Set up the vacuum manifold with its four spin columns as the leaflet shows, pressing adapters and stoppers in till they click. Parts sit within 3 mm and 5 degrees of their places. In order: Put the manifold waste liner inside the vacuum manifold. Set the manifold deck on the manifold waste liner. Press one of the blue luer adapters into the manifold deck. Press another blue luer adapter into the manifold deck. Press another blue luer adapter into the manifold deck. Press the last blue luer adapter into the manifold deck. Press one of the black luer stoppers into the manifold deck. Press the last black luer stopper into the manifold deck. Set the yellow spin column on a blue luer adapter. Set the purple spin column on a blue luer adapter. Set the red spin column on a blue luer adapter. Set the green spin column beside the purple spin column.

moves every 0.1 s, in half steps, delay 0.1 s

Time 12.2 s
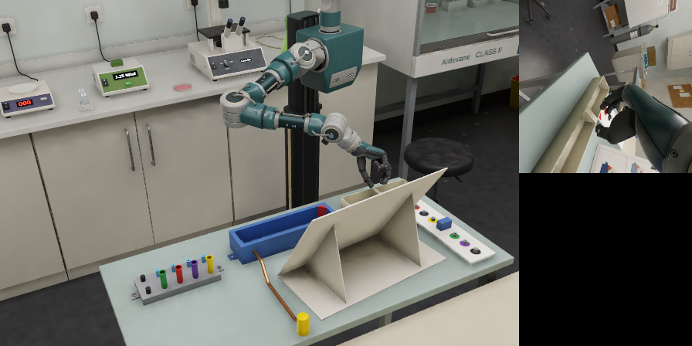C529 R580718628524584451590500544030t515524624i524570625m506569625r490540566l479539560e472669667

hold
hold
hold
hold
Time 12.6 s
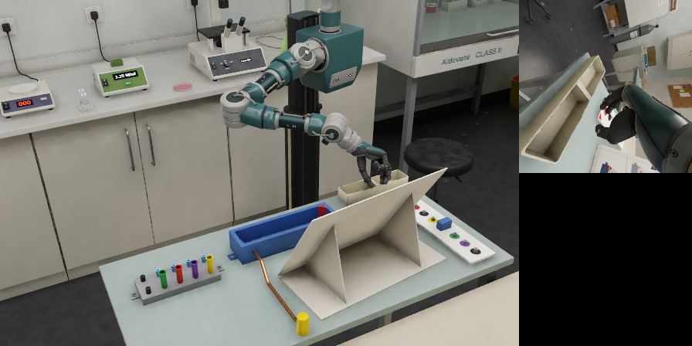C529 R580718628524584451590500544030t515524624i524570625m506569625r490540566l479539560e472669667

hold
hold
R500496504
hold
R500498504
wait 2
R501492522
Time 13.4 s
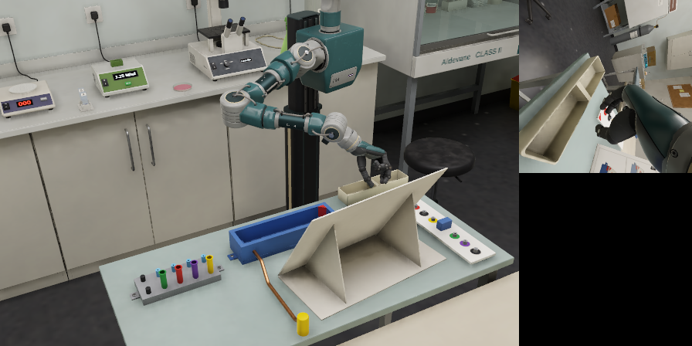C529 R580718629524584451590500544030t515524624i524570625m506569625r490540566l479539560e472669667

R502488543
R500494560497500499500
R501504564
R502514555
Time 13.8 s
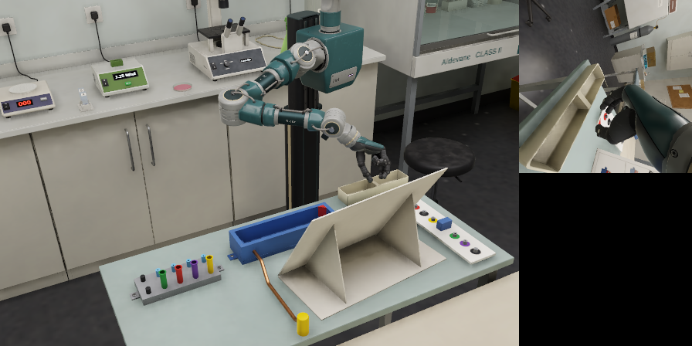C529 R580716635524584451590500544030t515524624i524570625m506569625r490540566l479539560e470667669

R501516537
R502512520
hold
hold
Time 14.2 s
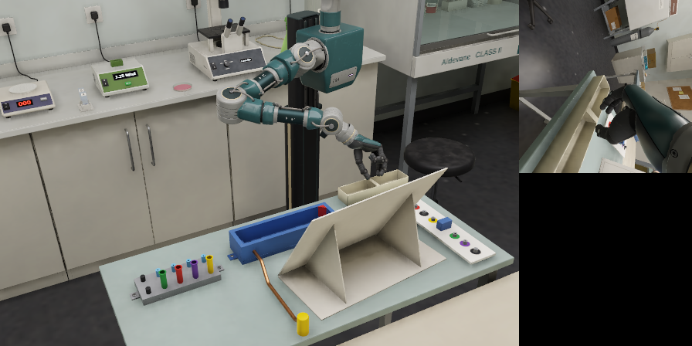C529 R580719643524584451590500544030t515524624i524570625m506569625r490540566l479539560e468667670

hold
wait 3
R501510502t500504500i500495500m500495500
R502524503501502502500
R502532503t500504500i500495500m500495500
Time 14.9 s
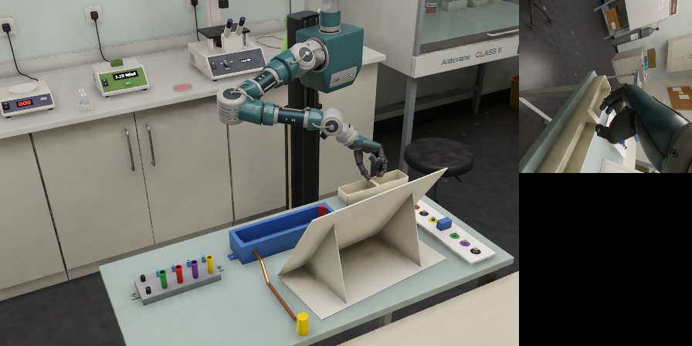C529 R580721643524584451590500544025t515526624i524567625m506567625r490540566l479539560e468667670

R499532503t500503500i500495500m500495500
R499526503t500503500i500495500m500495500
R500518504t500503500i500495500m500495500
Rt500503500i500495500m500500499
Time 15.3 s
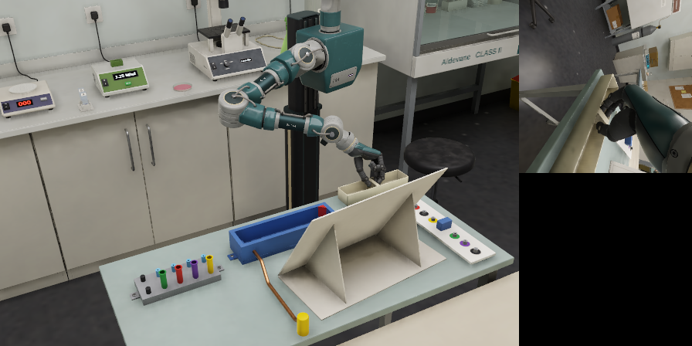C529 R580727643523584451590500543015t515530624i524561625m506561626r490540566l479539560e469669669

Rt500504500i500495500m500501500
Rt500504500i500494500
Rt499500500i500498499
Rt500504499i499497498m500497499l500500499
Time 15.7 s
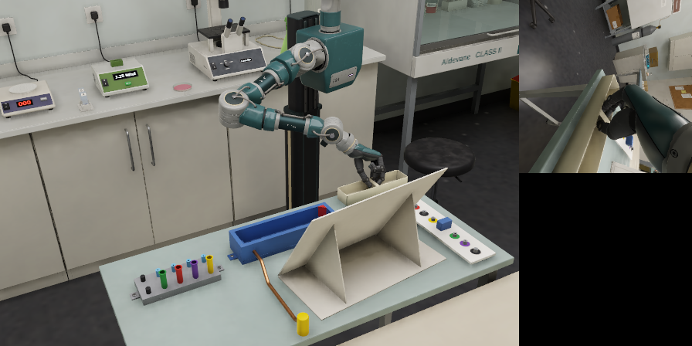C529 R580727644523584451590500543011t515532625i524557626m506561626r490540566l479539560e469670669

Rt501509497i498495498m500495498r500500497l500500497
Rt501512496i498494498m500495498
Rt501510497r500500497l501500497
R502496503t501510497i499492497m500496498r500500497
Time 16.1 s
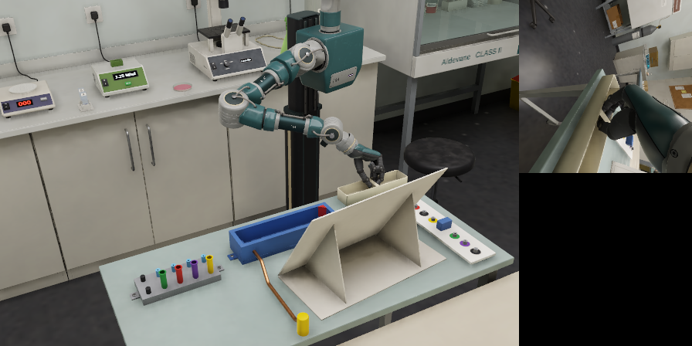C529 R580728643523584451590500543008t515534624i523557626m506558624r490540563l479539557e469670669

R502482503r500500497l500500498
R498462501i499493498m500497499r500500497l500500498
R489444493r500500497l500500498
R476434482
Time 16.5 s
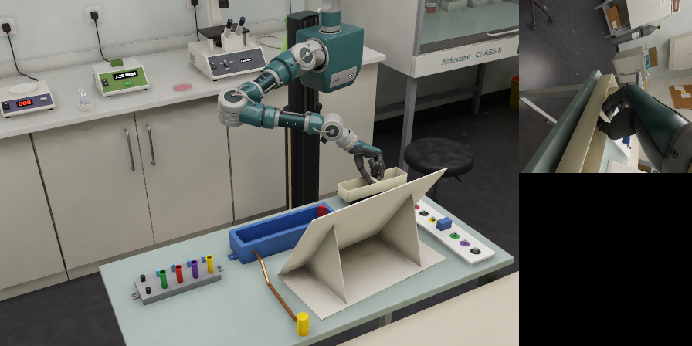C529 R580723643523584451590500543008t515534624i524556626m507558624r491539560l479540554e469668669

R454438464r500501498l500501498
R435444448
R422454439
R418460435m499496498r499501499l500501499
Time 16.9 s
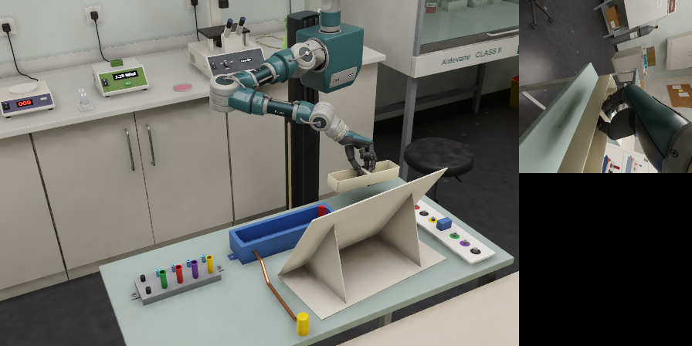C529 R569711634523584451590500543008t515534624i524556626m507558625r491540557l479541552e463658673

R417470433
R417474433500498500500
R417478433r500502499
R416482431
